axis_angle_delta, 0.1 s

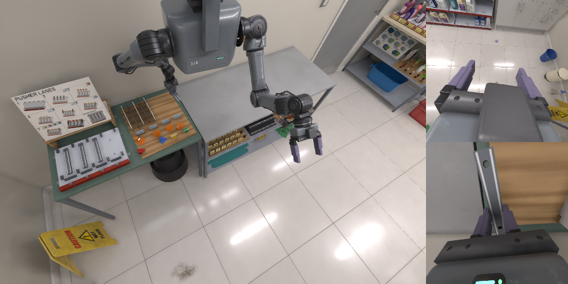R -276 -162 952, -1 0 -100, 30 -95 -1, 27. L 674 219 1407, 78 0 -62, 0 -100 0, 94. Base. Camera 846 -276 2075, -46 20 -87, 34 94 4

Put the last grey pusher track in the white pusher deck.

right position: 2.8 -4.5 1.3; rotation: 0.08 -0.57 -0.82 1.2; gripper: 0.0
left position: 0.0 0.0 0.0
base: 0.0 0.0 0.0
